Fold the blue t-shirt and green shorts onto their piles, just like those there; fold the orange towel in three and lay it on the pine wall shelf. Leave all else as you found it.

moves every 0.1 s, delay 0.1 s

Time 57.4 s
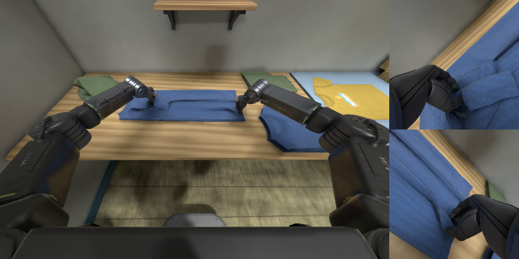C553 R559627378500600493499507600026t512520605i517558605m503559605r489557602l476561592e598571294 L439625396500599511501511401026t513479604i518440605m503441605r489441603l476441592e411574299 E500552

R500501497512500500500i500501500 L498500496510500500500l501497500
R500501498511500500500t500502501 L498500496508500500500t500499501
R500501498510500501500i500499500 L498500497507500500500i500501500
R499500502507500501500 L498500501506500500500
R500500506505500500500 L497500505506500500500
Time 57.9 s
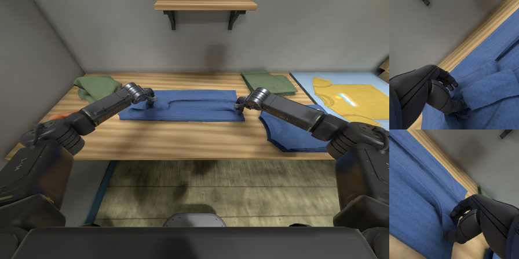C553 R559628378500600509499491600031t513518605i518561605m504561605r490561602l477563592e602573289 L438625395499597523501523403030t513482605i518439605m503439605r490439602l477437592e406576295 E500552

R499499511504500500500 L497500509505500500500t499500500
R500499513504500500500 L497500511505500500500
R500499515505500500500 L497500513506500500500
R500500516505500500500 L497500514506500500500
R499500517506500500500 L497500516507500500500
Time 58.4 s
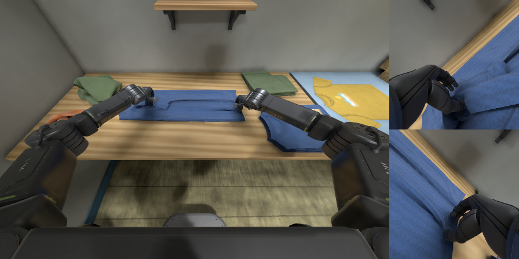C553 R559628384500599515499485599030t513518605i518561605m504561605r490561602l477563592e600574290 L437626400499595530500530405030t512482605i518439605m503439605r490439602l477437592e408578295 E500552

R500500519505500500500 L496500517507500500500
R499499521504500500500 L497500518507500500500
R500499523 L497499520507500500500
R500499524 L499499521507500500500
R500499523 L499499522507500500500
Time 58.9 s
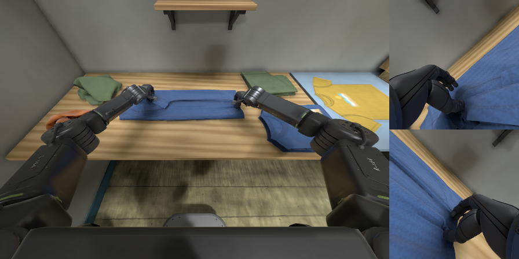C553 R559628393500598520499480598031t513518605i518561605m504561605r490561602l477563592e595575294 L436626409500592539500539408030t512482605i518439605m503439605r490439602l477437592e414580298 E500552

R500498519 L499499519507500500500
R500497514 L499498515506500500500
R500494509 L500496509505500500500
R499491506 L500493504
R500486504 L500489501
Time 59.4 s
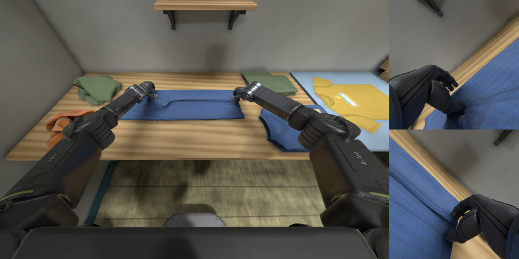C553 R559627400500598520499480598031t513518605i518561605m504561605r490561602l477563592e588574299 L435625416500589547500547411030t512482605i518439605m503439605r490439602l477437592e424579303 E500552

R500482503 L500485499
R500479502 L500482499
R500477501 L500479499
R500477500 L500477499e493488502
R500476500 L501477498
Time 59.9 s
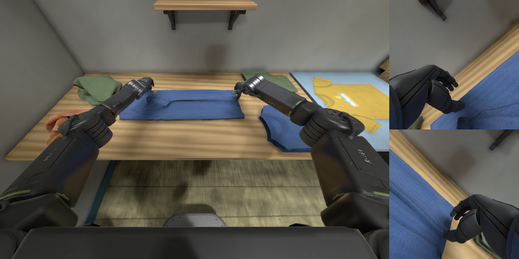C553 R559620402500598521499479598031t513518605i518561605m504561605r490561602l477563592e588571300 L435619417500588547500547412030t512482605i518439605m503439605r490439602l477437592e423577303 E500552

R500476499 L501479497
R499478499 L500481497
R500485499 L500486497
hold
L500497498
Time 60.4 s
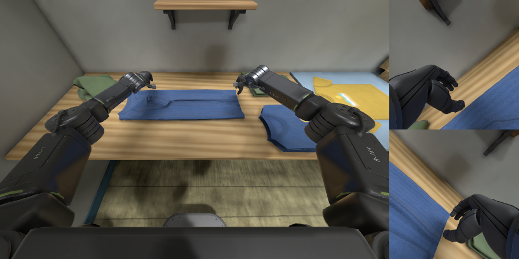C553 R559611402500598521499479598031t513518605i518561605m504561605r490561602l477563592e589567300 L435611417500588547500547412030t512482605i518439605m503439605r490439602l477437592e419572303 E500552

hold
hold
R499499498
hold
hold
L501499497
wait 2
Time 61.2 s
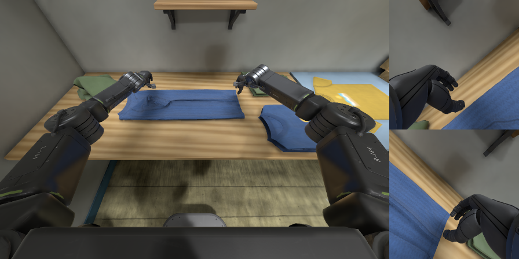C553 R559611402500598521499479598031t513518605i518561605m504561605r490561602l477563592e589567300 L435611417500588547500547412030t512482605i518439605m503439605r490439602l477437592e419572303 E500552

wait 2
R498499499500500502500
R492498498500501506500
R482497497500501513500e497498503
R471495496499502522500e497499502
R461491495498503530500e496500503
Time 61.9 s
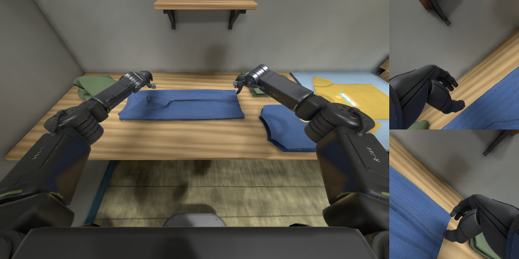C553 R557611402494598521501480598031t513518605i518561605m504561605r490561602l477563592e589567300 L435611417500588547500547412030t512482605i518439605m503439605r490439602l477437592e419572303 E500552

R451486494496505539500e495502502
R444480493494507547500e495502502
R440471492491509555500e495502502
R440462491488510561500e495503502
R443452492484512568500e495503502
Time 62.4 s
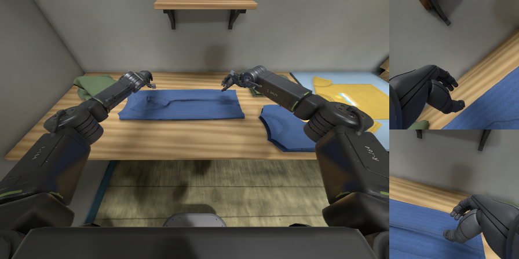C553 R535604400444581517518491598030t513518605i518561605m504561605r490561602l477563592e588566301 L435610417500588547500547412030t512482605i518439605m503439605r490439602l477437592e419572303 E500552

R450444494480515573500e495503502
R460439497474517578500e495503502
R473438501469518581500e494504503
R487442506464519584500
R501452511459521585500
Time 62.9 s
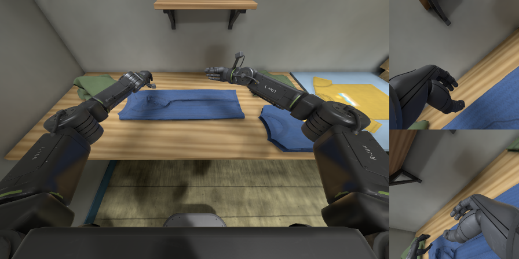C553 R513579398403498523520545587030t513518605i518561605m504561605r490561602l477563592e587567301 L435610417500588547500547412030t512482605i518439605m503439605r490439602l477437592e419572303 E500552

R514465516454522586500
R526481521450523587500e492504503
R534499522448525587500e492504503
R536518520446527586500
R532535513445529584500
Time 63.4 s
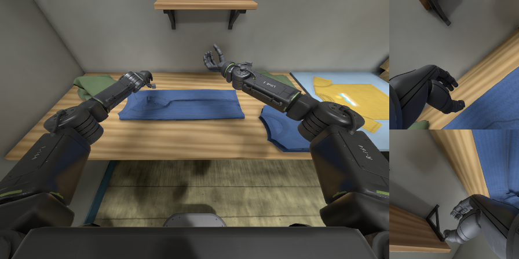C553 R521564408470440574454577543030t513518605i518561605m504561605r490561602l477563592e585568302 L435611417500588547500547412030t512482605i518439605m503439605r490439602l477437592e419572303 E500552

R523546503444530580500e490499504
R512553491445530575500e491496504
R500554479446529568500e491492506
R490552469447528562500e492494505
R482546462449527555500e492497504
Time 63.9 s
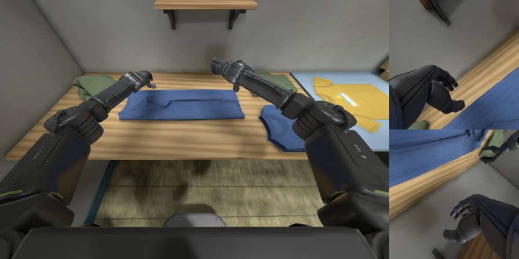C553 R533585410538524589408518534030t513518605i518561605m504561605r490561602l477563592e582568303 L435611417500588547500547412030t512482605i518439605m503439605r490439602l477437592e419572303 E500552

R476538458452525548500e492498504
R473529457455523540500e492497503
R473520458459519533500e491499504
R475513461464516527500e493498503
R479508466470513521500e494500502
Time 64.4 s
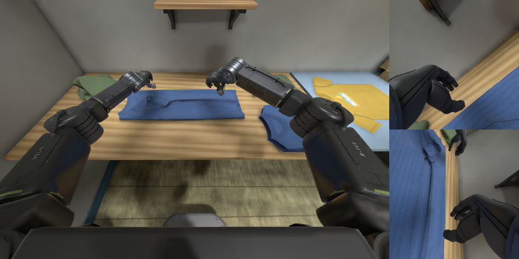C553 R523603392520592535424492564030t513518605i518561605m504561605r490561602l477563592e580566305 L435610417500588547500547412030t512482605i518439605m503439605r490439602l477437592e419572303 E500552

R483504473477510516500e495499502
R488501481484507510500
R493500488490504506500
hold
hold
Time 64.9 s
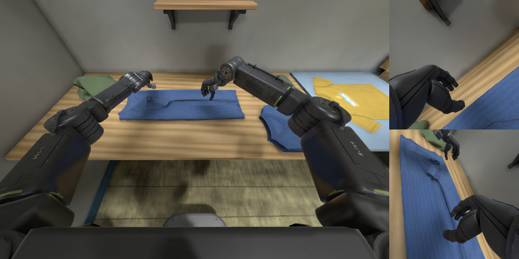C553 R515606380501600501435500576030t513518605i518561605m504561605r490561602l477563592e579566305 L435611417500588547500547412030t512482605i518439605m503439605r490439602l477437592e419572303 E500552

hold
L507498489499503501500t500502500i500498500m500498500r500498500l500498500
L514498481498508502500t500505500i500495500m500495500r500495500l500495500
L520497473496512503500
L523497469496514503500
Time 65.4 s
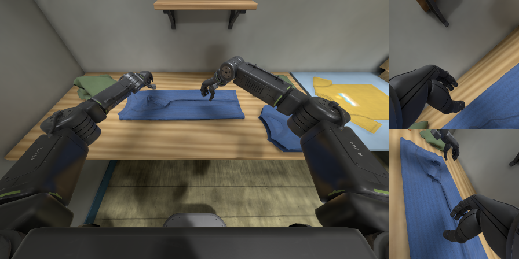C553 R515606380500600499435500576030t513518605i518561605m504561605r490561602l477563592e579566305 L437611415500589546497546411034t512483605i518437605m503437605r490437602l477435592e416572302 E500552

L525497466495515504500
L528497464495516504500
L530497462494518504500e481487492
L532496460494519504500
L533497458493520505500
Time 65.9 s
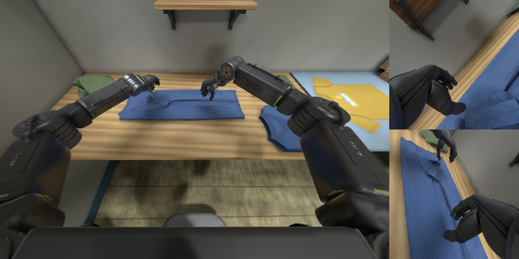C553 R515606380500600500435500576030t513518605i518561605m504561605r490561602l477563592e579566305 L448610402505591540476540412040t512486605i518434605m503434605r490434602l477432592e406570297 E500552

L534496456493521505500
L536496455493522505500
L536496454493522505500
L537496454493522505500
L538496453493523505500
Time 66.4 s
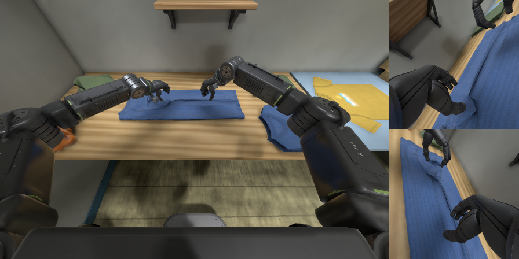C553 R515606380500600500435500576030t513518605i518561605m504561605r490561602l477563592e579566305 L462608384508595530448530420040t512486605i518434605m503434605r490434602l477432592e400565294 E500552

L538496453492523506500e502489503
L538496453493523506500e504488505
L538496454493522505500
L537496455493522505500
L536496457493521505500
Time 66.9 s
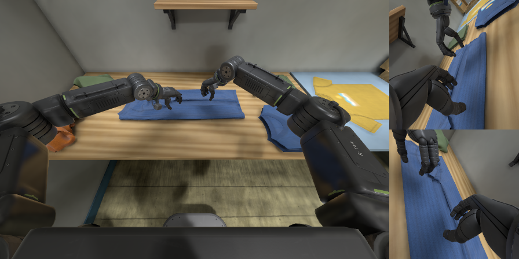C553 R515605380500600500435500576030t513518605i518561605m504561605r490561602l477563592e579566305 L477607365508598518423517438040t512486605i518434605m503434605r490434602l477432592e400560294 E500552

L534497458493520505500
L533497460494519505500
L531496462494519504500
L529496465494517504500
L527497467495516504500
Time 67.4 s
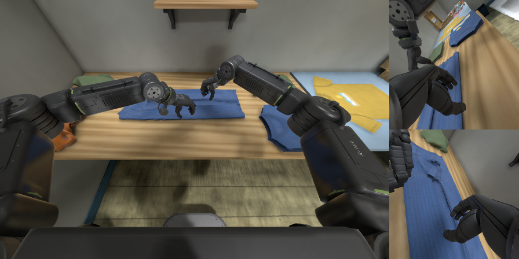C553 R515605380500600500435500576030t513518605i518561605m504561605r490561602l477563592e578566305 L491606348504600507408507461040t512486605i518434605m503434605r490434602l477432592e404558298 E500552

L525497470495514503500e517497510
L522498473496513503500e516497509
L514498481e511498506
Le507499504
L502499496
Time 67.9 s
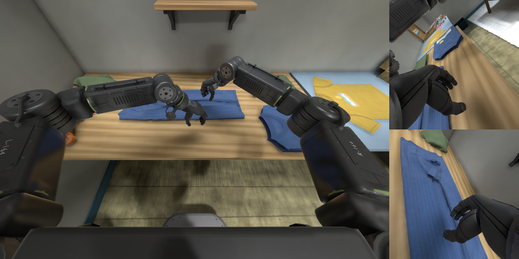C553 R515606380500600500435500576030t513518605i518561605m504561605r490561602l477563592e578566305 L500606337500600501402500479040t512486605i518434605m503434605r490434602l477432592e411558301 E500552

hold
hold
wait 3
L500500500
hold
L500500500
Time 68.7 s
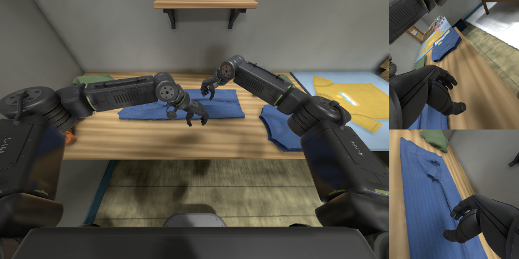C553 R515605380500600500435500576030t513518605i518561605m504561605r490561602l477563592e578566305 L501605335500600500402500481040t512486605i518434605m503434605r490434602l477432592e411557302 E500552

L500500500500501500500
hold
L500499499
L500499499500500500500
B502502502
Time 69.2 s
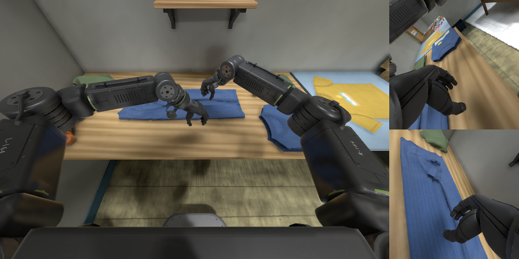C553 R515605380500600500435500576030t513518605i518561605m504561605r490561602l477563592e578566305 L501605336500600500402500482040t512486605i518434605m503434605r490434602l477432592e411557302 E500552

B509507508
L499500499 B518515516
B527523525
B535531532
B542536538
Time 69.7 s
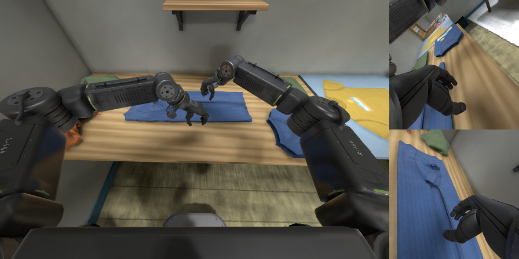C553 R515605381500600500435500576030t513518605i518561605m504561605r490561602l477563592e577566307 L501605336500600500402500482040t512486605i518434605m503434605r490434602l477432592e410557303 E500552

B546540542
B548543545
B549544546
B549543546
B546541543
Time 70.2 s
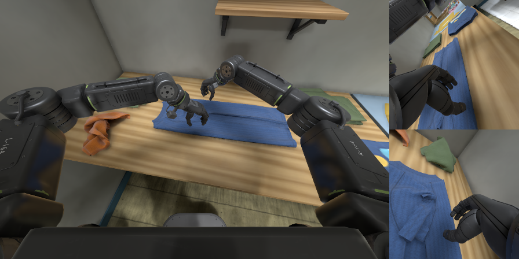C553 R515605380500600500435500576030t513518605i518561605m504561605r490561602l477563592e578566305 L501605335500600500402500482040t512486605i518434605m503434605r490434602l477432592e411557302 E500552

B541537538
B535531532
B527523526
R503498497 B519516518
B509508509
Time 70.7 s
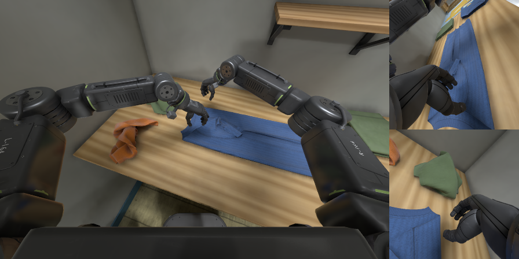C553 R515605379500600499435501576030t513518605i518561605m504561605r490561602l477563592e580566304 L502605335500600500402500482040t512486605i518434605m503434605r490434602l477432592e412557301 E500552

hold
hold
hold
hold
hold
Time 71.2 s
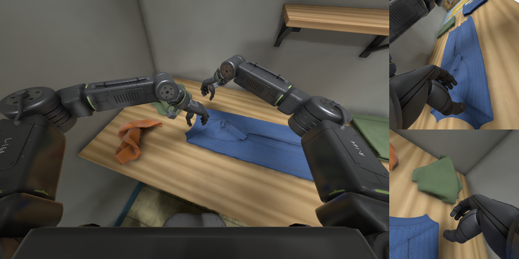C553 R515604380500600500435500576030t513518605i518561605m504561605r490561602l477563592e578566306 L501604335500600500402500482040t512486605i518434605m503434605r490434602l477432592e411557302 E500552

hold
hold
hold
hold
hold
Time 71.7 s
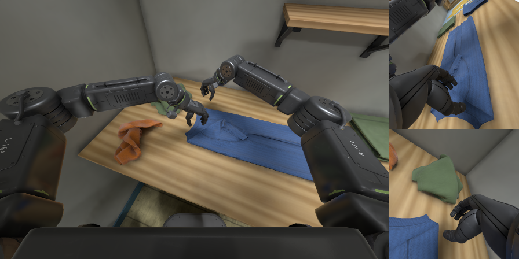C553 R515605380500600500435500576030t513518605i518561605m504561605r490561602l477563592e578566305 L501605335500600500402500482040t512486605i518434605m503434605r490434602l477432592e411557302 E500552

R499506498t500496500i500504501m499504501r500504500l500504500 L499506498
R499512496t500495499i500505500r500505500l500505500 L498512496
R499519495t500495500i500504500m500504500 L497519495
R499522495 L497523495
R499526495t500499500 L497526496
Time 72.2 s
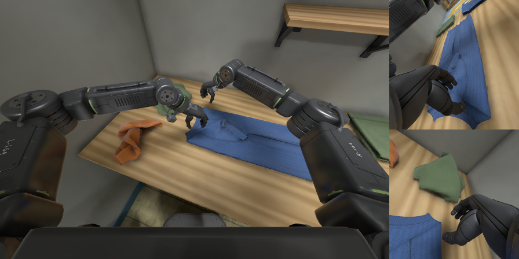C553 R515609379500600500435500576039t512513604i518565605m503565605r490566602l477568592e579567305 L501609335500600500402500482040t512486605i518434605m503434605r490434602l477432592e411559301 E500552

R499528495 L497528496
R499529496 L497529496
R499529497 L498530497
R500528498 L499529498
R500527499 L500527498e504512500
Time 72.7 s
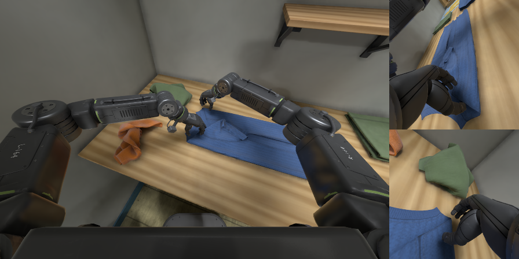C553 R515621378500600499435500576040t512513604i518566605m504566605r490566602l477568592e578573304 L500621334500600500402500482040t512486605i518434605m503434605r490434602l477432592e410565300 E500552

R500524499 L500524499e504510500
R500520499 L500520499e505508501
R500513498 L500513499
hold
hold
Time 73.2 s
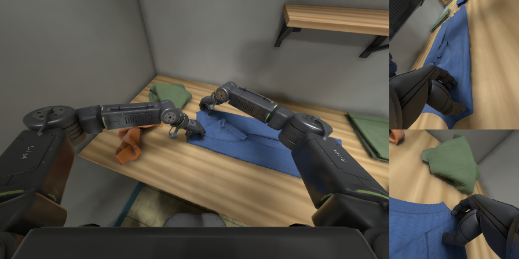C553 R514629378500600500435500576040t512513604i518566605m504566605r490566602l477568592e577578303 L500629334500600500402500482039t512486605i518435605m503435605r490434602l477432592e411569301 E500552

Lt501501500
Rt502499501m500500501
Lm501499501
Rt501504501i500495500m500496501r500495500l500497500 Lt500495500i500505500m500504501r500505500l500504500
R502504498t501505500 L501504499
R503504497500500500500i500495500m500495500r500495500 L502504499t500495500m500505500r500505500l500504500
R503504497t501506500i500495500m500495500r500495500l500497500 L503504500t500496500i500505500m500505500r500506500l500504500
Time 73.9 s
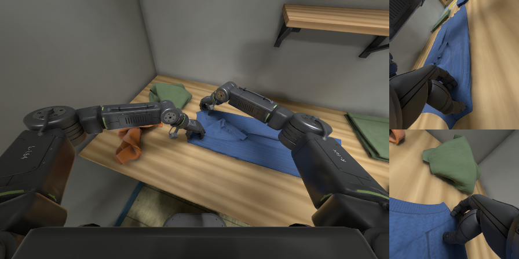C553 R515629378500600500435500576035t512515605i518561605m504563605r490562602l477565592e577578304 L500629334501600500402501482034t512483605i517437605m503437605r490438602l477436592e411569301 E500552

R503504497i500495500m500495500r500495500l500497500 L503504500t500496500i500505500m501505500r500506500l500504500
R503504497t501505500i500495500m500495500r500495500l500497500 L503504500t500496500m500505500r500506500l500505500
R503504496t501505500i500495500m500495500r500495500l500496500 L502504500t500495500i500504500m500505500r500506500l500505500
Rt501506500i500495500m500496500r500495500l500496500 L502504500t500495500i500504500m500504500r500506500l500505500
R502504496i500495500m500496500r500495500l500496500 L502504500t500495499i500504500m500504500r500506500l500505500
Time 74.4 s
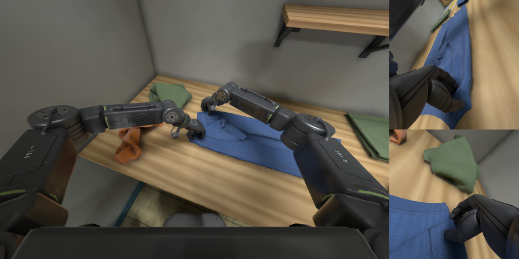C553 R516629377500600500435500576022t512520605i518555605m504556605r490554602l476561592e578578303 L502629335501600500402501482023t512479605i517443605m503443605r490447603l477443592e413569302 E500552

R502504497t501505500i500494500m500496501r500495500l501495500 L502504500t500495499i500504500m500504500r500506500l500505500
R503504497t501506500i500494500m500496501r500495500l501494500 L502504499t501495500i500504500m500504500r500506500l500506500
R503504497t501506500i500493500m500495500r500495500l500494499 L503504499i500504500m500504500r500506499l500506500
R503504496t501507500i500493500m500495500r500495500l500494499 L503504500t501496500i500504500m500504500r500506499l500506500
R503504496t501507500i500492499m500495500r500495500l500494500 L503504500t500495500i500504501m500504501r500506500l500506500
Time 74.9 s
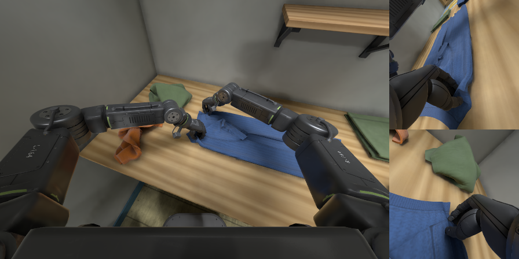C553 R516629376500600500435500576011t512526605i518548606m504550605r490547602l477552592e580578302 L503629335501600500402501482013t512474605i517448605m503449605r490456602l477451592e414569302 E500552

R503504496t501507500i500491498m500495500r500495500 L502504500t500494500i500504501m500504501r500505500l500506500
R503504496t501508499m500494499r500495500l500495500 L502504500t500494499i500504500m500504500l500506500
Rt501509499m500494499r500495500l500494500 L502504500t501493500i500506500m500505500
Rt501509499m500494499 Lt501492500i500506500m500505500
Rt501503499m500494499l500495500 Li500506499m500505500
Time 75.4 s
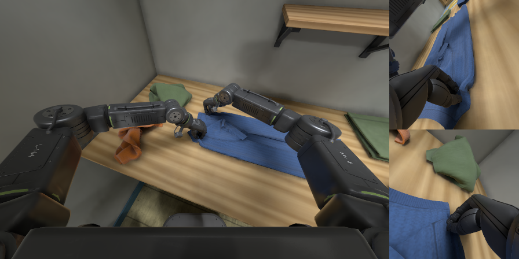C553 R517629375500600500435500576000t512532606i518540605m503545606r489539602l476544592e581578302 L504629335501600500402501482003t512470606i517454606m503454605r490462602l476459592e415570303 E500552

Rt502513495i499496498m500496498 Lt501496499i500507498m501506500
Rt504530486i498487494m501492495 Lt502484495i500507497m501504498
Rt507542474i497480489m501489493 Lt504466486i499515493m501508496
Rt508543471i497479487m501487492 Lt507453473i497523487m501511493
Lt508451469i497526485m501513492
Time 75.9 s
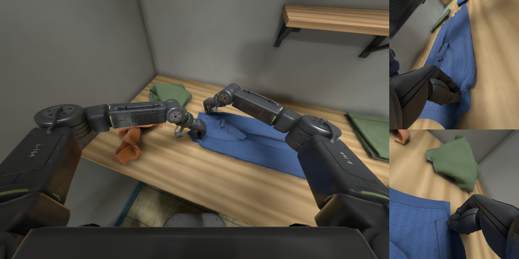C553 R517629375500600500435500576000t511536605i517538604m504545606r489538602l476540592e581578302 L505629335500600500402500482000t512469606i518456606m503456606r490462602l476460592e415569303 E500552

Rt508540472
hold
Li497527485
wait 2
R502497499 L500498498
R503489499e504492501 L502490498
R505480498i497481488 L504481497
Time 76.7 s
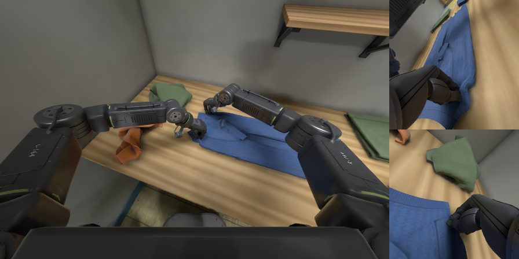C553 R517629375500600500435500576000t511540603i518537604m503547606r489538602l476540592e582578302 L504629335500600500402500482000t512468606i518455606m503455606r489461603l476460592e415569303 E500552

R506473497t508531476 L505473497
R507468495t508529478 L507469495
R508467495t507526479i497483489 L508468495
R510466495t507526480 L511466495
R513466495t507525480 L513465495e509481506
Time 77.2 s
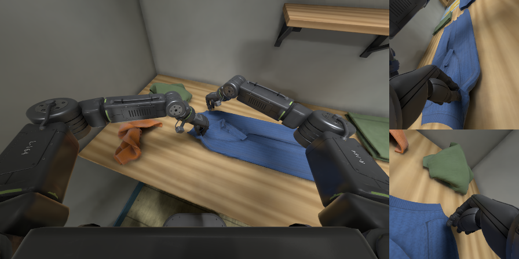C553 R520619373500600500435500576000t511549599i517535603m503545606r489538602l476540592e586573301 L507619333500600500402500482000t512467606i518455606m503455606r489461603l476460592e415564303 E500552

R515464494i498485491m502486493r500504500l500502500 L516464494e512479507
R518463492l500504500 L518464492
R520464491t507523483i498486491m502487493 L520465491
R522467491t505511494i500491494m502495497 L522467490
R524471490t503505499i500495496m501497498e517486491 L524470490
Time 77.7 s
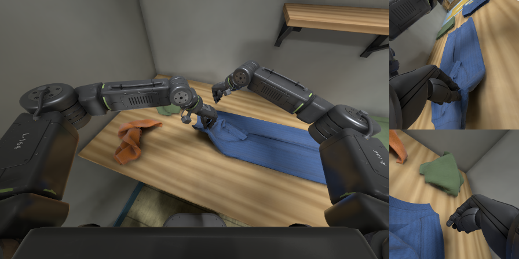C553 R526604371500600500435500576000t510553597i517535603m502540604r490541602l477543592e592567298 L513604331500600500402500482000t512467606i518455606m503455606r489461603l476460592e420556306 E500552

R525475490t501498504i501499498m500499499e517487490 L525474489
R526477490t501490506i503504500m501501500e518489488 L526478489
R527480489t502488505i504504500e517492488 L527481489
R527483489t499484505i502504500m501501500e517493487 L527484489
R526486489t498485505 L526486489
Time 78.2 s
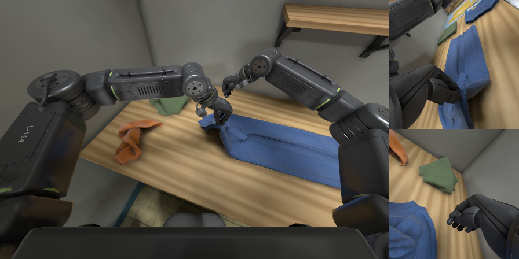C553 R537594367500600500435500576000t512552600i519538601m503542605r489542602l476544592e600562294 L524594327500600500402500482000t512467606i518455606m503455606r489461603l476460592e428550308 E500552

R525488490t498489504i502503500m500499500 L525488490
R523491491i502502500m499500500 L523491491
R515494493t497490504m500501500 L516494493
R508497496m500501500
hold
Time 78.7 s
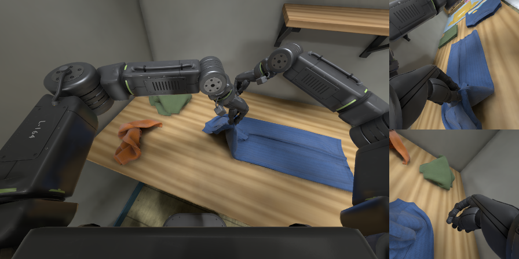C553 R547589364500600500435500576000t512549600i520539600m503541604r489542602l476544592e606560288 L533590324500600500402500482000t512467606i518455606m503455606r489461603l476460592e437547310 E500552

R499499499t497492503
hold
L499499499
hold
Rt497492502
Rt497492503 L498499499
Rt496490503
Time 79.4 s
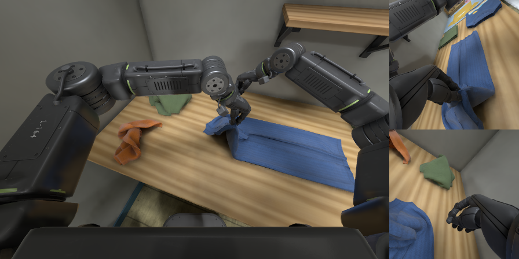C553 R548589364500600500435500576000t512548601i520539600m503541604r489542602l476544592e607560288 L535589323500600500402500482000t512467606i518455606m503455606r489461603l476460592e438547310 E500552

Rt496492503i501501501
Ri501502501
hold
Rt496492502
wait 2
Ri501501501
